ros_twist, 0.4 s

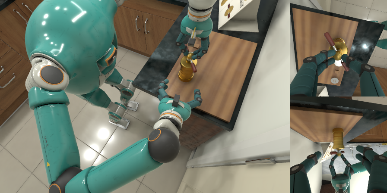R 498 -96 960, -3 89 -45, -100 -4 -1, 88, tips 0 -53 145, 12 52 147, -12 52 146. L 494 45 981, 1 0 -100, -100 2 -1, 14, tips 0 15 145, 12 -16 146, -12 -16 146. Base. Camera 519 -351 1407, -25 38 -89, 93 36 -11

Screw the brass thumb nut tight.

right_twist: {linear: {x: 0.000, y: 0.000, z: 0.000}, angular: {x: 0.00, y: 0.00, z: 0.00}}
right_gripper: {position: 0.088}
right_thumb: {thumb_x: 0.000, thumb_y: 0.000, thumb_z: 0.000}
right_index: {index_x: 0.000, index_y: 0.000, index_z: 0.000}
right_middle: {middle_x: 0.000, middle_y: 0.000, middle_z: 0.000}
left_twist: {linear: {x: 0.002, y: 0.002, z: -0.001}, angular: {x: 0.02, y: 0.00, z: -1.87}}
left_gripper: {position: 0.000}
left_thumb: {thumb_x: 0.000, thumb_y: 0.012, thumb_z: 0.005}
left_index: {index_x: 0.000, index_y: -0.009, index_z: 0.003}
left_middle: {middle_x: 0.000, middle_y: -0.009, middle_z: 0.002}
cmd_vel: {linear: {x: 0.000, y: 0.000}, angular: {z: 0.000}}
